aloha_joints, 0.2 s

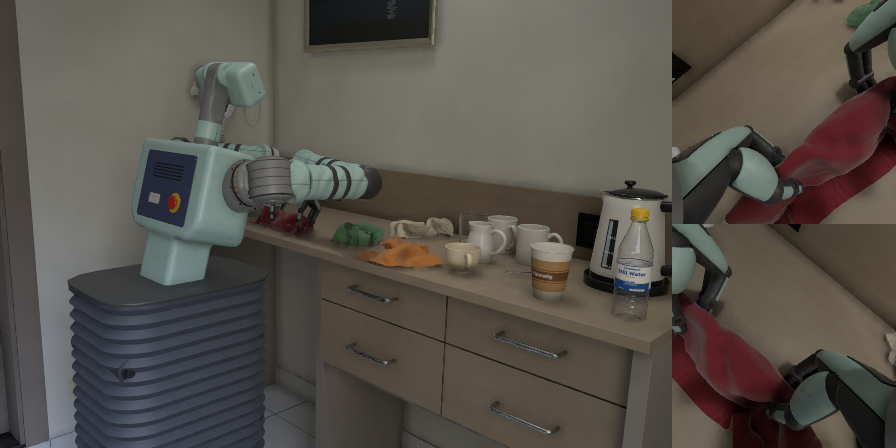R joints 96 28 -67 95 105 -105 125, 479 76 861, -41 16 -90, 91 -1 -41, 3, tips 13 27 105, 18 43 104, 5 42 107. L joints 81 77 -62 116 113 -90 90, 484 211 861, -44 -15 -89, -90 0 44, 1, tips 12 -26 105, 21 -38 104, 3 -41 106. Torso joints 147. Base. Camera -797 -1386 1259, 68 70 -20, 72 -70 2
[1.417, 1.341, -1.088, 2.026, 1.966, -1.577, 1.571, 0.01, 0.012, -0.026, 0.105, 0.021, -0.038, 0.104, 0.003, -0.041, 0.106, 1.684, 0.485, -1.178, 1.662, 1.841, -1.834, 2.175, 0.04, 0.013, 0.027, 0.105, 0.018, 0.043, 0.104, 0.005, 0.042, 0.107, 0.147, 0.000, 0.000, 0.000]

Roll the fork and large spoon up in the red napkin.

[1.407, 1.304, -1.070, 1.971, 1.866, -1.536, 1.537, 0.00, 0.014, -0.044, 0.099, 0.016, -0.029, 0.100, 0.004, -0.035, 0.103, 1.671, 0.481, -1.166, 1.613, 1.733, -1.802, 2.106, 0.00, 0.014, 0.041, 0.100, 0.017, 0.039, 0.102, 0.004, 0.033, 0.103, 0.147, 0.000, 0.000, 0.000]
